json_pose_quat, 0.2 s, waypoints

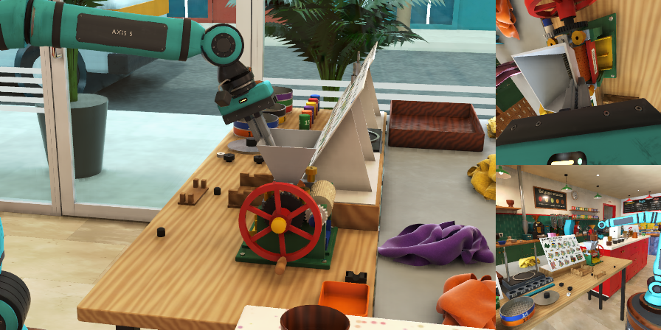R 638 111 1002, 43 -2 -90, -90 7 -43, 2. Base. Camera 775 -1351 1414, -11 95 -30, 99 12 1
{"arm": {"position": [0.638, 0.111, 1.002], "rotation": [0.151, -0.665, 0.714, -0.158], "gripper": 0.002}, "base": [0.000, 0.000, 0.000]}

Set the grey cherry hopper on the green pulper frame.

{"arm": {"position": [0.638, 0.111, 0.997], "rotation": [0.152, -0.665, 0.714, -0.159], "gripper": 0.000}}
